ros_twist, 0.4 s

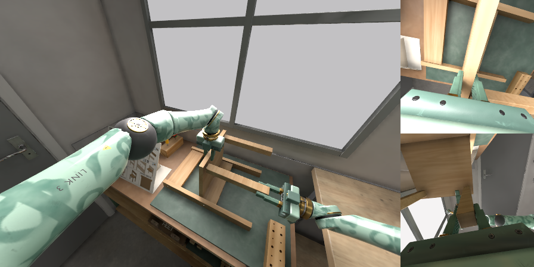R 415 -206 261, 41 91 1, -91 40 -13, 32. L 561 -11 275, 0 1 -100, -41 -91 0, 20. Base. Head 3 36. Camera 120 5 733, 80 5 -59, 6 -100 0

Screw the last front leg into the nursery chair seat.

right_twist: {linear: {x: -0.002, y: 0.000, z: 0.000}, angular: {x: -0.85, y: -1.95, z: 0.00}}
right_gripper: {position: 0.000}
left_twist: {linear: {x: 0.000, y: 0.000, z: 0.000}, angular: {x: 0.00, y: 0.00, z: 0.00}}
left_gripper: {position: 0.000}
cmd_vel: {linear: {x: 0.000, y: 0.000}, angular: {z: 0.000}}
head: {pan: 0.00, tilt: 0.00}
